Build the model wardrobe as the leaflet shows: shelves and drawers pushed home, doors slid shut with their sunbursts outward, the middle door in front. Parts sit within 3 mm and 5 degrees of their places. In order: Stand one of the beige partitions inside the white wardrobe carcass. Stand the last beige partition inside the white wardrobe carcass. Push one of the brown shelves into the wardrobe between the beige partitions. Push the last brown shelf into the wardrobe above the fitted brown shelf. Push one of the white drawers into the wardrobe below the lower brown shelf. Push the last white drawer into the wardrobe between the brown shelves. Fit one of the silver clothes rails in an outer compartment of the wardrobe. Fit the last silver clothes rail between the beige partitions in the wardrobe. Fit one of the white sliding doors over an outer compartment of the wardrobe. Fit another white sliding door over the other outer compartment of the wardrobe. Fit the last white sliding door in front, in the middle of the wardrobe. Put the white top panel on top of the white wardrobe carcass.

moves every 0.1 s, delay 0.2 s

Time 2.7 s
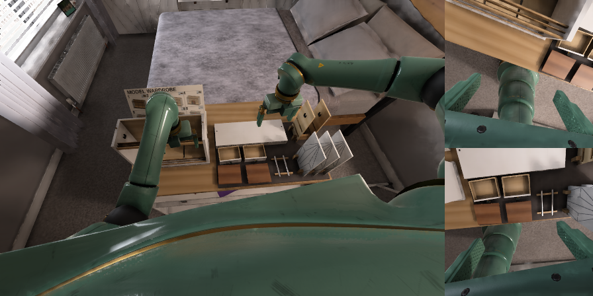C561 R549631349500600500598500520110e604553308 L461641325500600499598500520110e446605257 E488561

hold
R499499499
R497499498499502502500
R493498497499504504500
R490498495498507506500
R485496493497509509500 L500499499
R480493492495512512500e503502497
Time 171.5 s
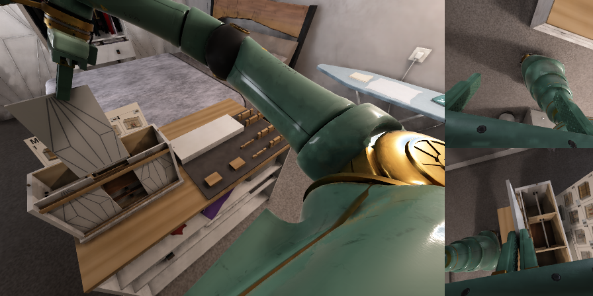C546 R414549334457584467438499578006e504529338 L400591220501600500574500567110e387540149 E457546

R500513500
R500509500
R501509500
R501514500
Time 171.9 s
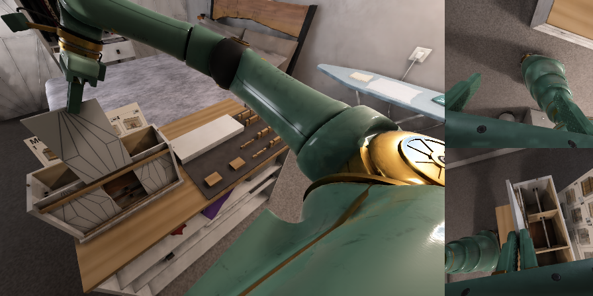C546 R414557334457584466438499578006e505534339 L400591220501600500574500567110e387540149 E457546

R501522500
R501533500
R501541500
R500545500
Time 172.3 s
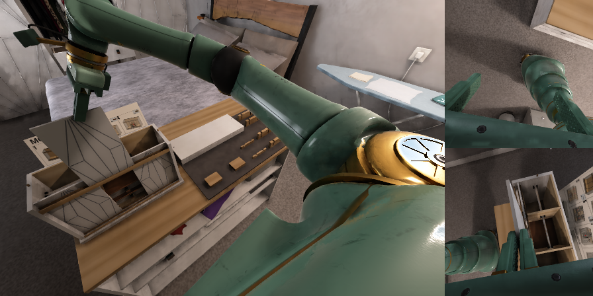C546 R414564334457584467438499578006e506538340 L400591220501600500574500567110e387540149 E457546

R500545499
R501546499
R501546500e502522498
R501546500
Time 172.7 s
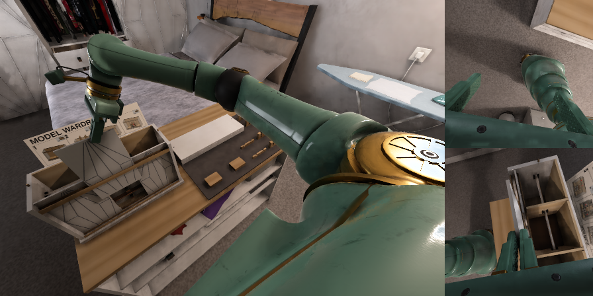C546 R414583334457584466438499578006e508549340 L400591220501600500574500567110e387540149 E457546

R501543500
R501537500
R501528499
R501515499500500499500
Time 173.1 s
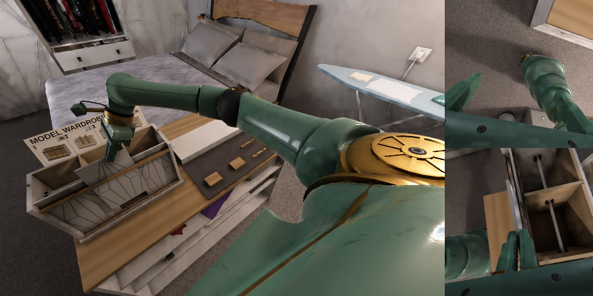C546 R414603334457584466438499578006e509559338 L400591220501600500574500567110e387540149 E457546

hold
R501499500
hold
hold
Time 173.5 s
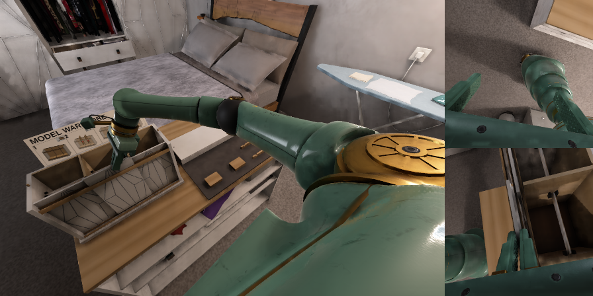C546 R414610334457584467438500579006e508563337 L400591220501600500574500567110e387540149 E457546

hold
R500500500
R500502500
R501504500
R501505499500500501500
R500505499
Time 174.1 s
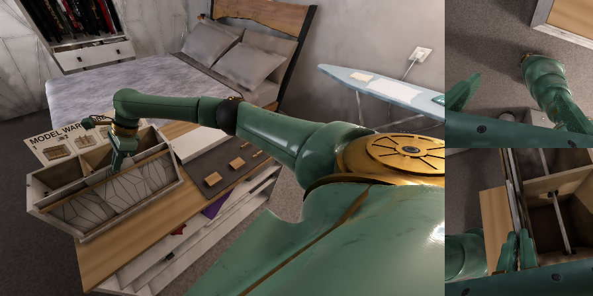C546 R414611334457584466438500578006e508563337 L400591220501600500574500567110e387540149 E457546

R500505500
R501505500
R501504499
hold
